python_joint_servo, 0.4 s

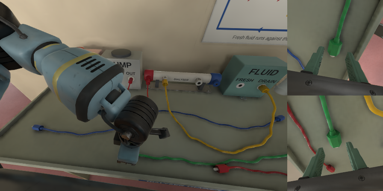R joints 115 93 -95 122 66 -94 106, 365 -546 54, 8 -38 -92, 98 22 -1, 46. L joints 135 15 -110 130 -78 76 18, 294 76 52, 0 19 -98, -100 0 1, 46. Torso joints 437. Base. Head 6 45. Camera 177 9 441, 70 8 -71, 11 -99 0
right.servo_j([2.002, 1.630, -1.653, 2.123, 1.157, -1.639, 1.842])
right.gripper.move(0.046)
left.servo_j([2.363, 0.261, -1.920, 2.274, -1.353, 1.335, 0.316])
left.gripper.move(0.046)
torso.move(0.437)
base.move(0.000, 0.000, 0.000)
head.move(0.113, 0.791)

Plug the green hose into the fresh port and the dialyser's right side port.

right.servo_j([1.945, 1.614, -1.701, 2.117, 1.107, -1.560, 1.898])
left.servo_j([2.318, 0.236, -1.993, 2.268, -1.440, 1.286, 0.343])
torso.move(0.435)
head.move(0.112, 0.789)
